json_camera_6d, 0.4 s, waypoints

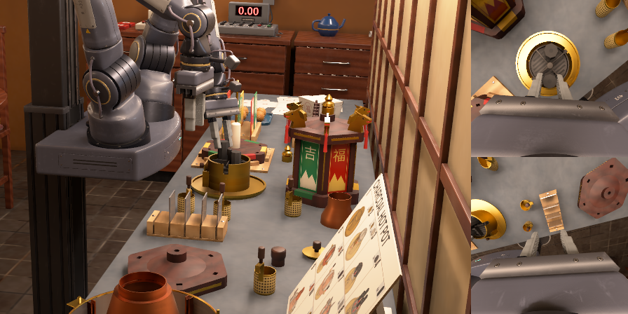R -91 -76 1624, -4 96 28, -31 26 -91, 44. L -34 -37 1994, 15 99 0, -80 13 -58, 28. Base. Camera 651, 4 -96 -28
{"right": {"position": [-0.091, -0.076, 1.624], "rotation": [0.950, 0.121, -0.288, -0.310, 0.259, -0.915], "gripper": 0.044}, "left": {"position": [-0.034, -0.037, 1.994], "rotation": [0.575, -0.086, -0.814, -0.803, 0.128, -0.581], "gripper": 0.028}, "base": [0.000, 0.000, 0.000]}

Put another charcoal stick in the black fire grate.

{"right": {"position": [-0.091, -0.076, 1.624], "rotation": [0.950, 0.119, -0.289, -0.310, 0.259, -0.915], "gripper": 0.044}, "left": {"position": [-0.034, -0.021, 1.998], "rotation": [0.575, -0.087, -0.814, -0.803, 0.131, -0.581], "gripper": 0.024}, "base": [0.000, 0.000, 0.000]}
